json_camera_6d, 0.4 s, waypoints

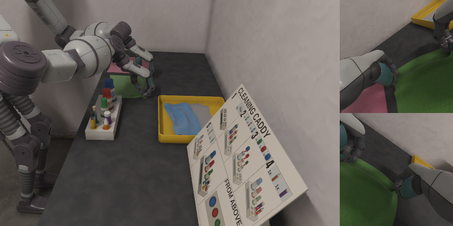R -141 -99 1234, -5 84 55, 100 2 6, 0, tips 19 67 147, 30 74 153, 6 81 152. L -139 -205 1402, -5 84 54, -100 -1 -7, 0, tips 24 -68 148, 30 -80 153, 7 -52 150. Base. Camera 611, 6 -84 -54
{"right": {"position": [-0.141, -0.099, 1.234], "rotation": [-0.040, -0.549, 0.835, 0.998, 0.019, 0.061], "gripper": 0.000, "thumb": [0.019, 0.067, 0.147], "index": [0.030, 0.074, 0.153], "middle": [0.006, 0.081, 0.152]}, "left": {"position": [-0.139, -0.205, 1.402], "rotation": [0.054, 0.547, -0.835, -0.997, -0.013, -0.073], "gripper": 0.000, "thumb": [0.024, -0.068, 0.148], "index": [0.030, -0.080, 0.153], "middle": [0.007, -0.052, 0.150]}, "base": [0.000, 0.000, 0.000]}

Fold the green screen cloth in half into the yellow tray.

{"right": {"position": [-0.141, -0.098, 1.235], "rotation": [-0.040, -0.549, 0.835, 0.998, 0.021, 0.061], "gripper": 0.000, "thumb": [0.024, 0.082, 0.140], "index": [0.029, 0.058, 0.147], "middle": [0.007, 0.079, 0.151]}, "left": {"position": [-0.138, -0.210, 1.399], "rotation": [0.054, 0.547, -0.835, -0.997, -0.014, -0.073], "gripper": 0.000, "thumb": [0.025, -0.081, 0.141], "index": [0.030, -0.067, 0.149], "middle": [0.006, -0.051, 0.149]}, "base": [0.000, 0.000, 0.000]}
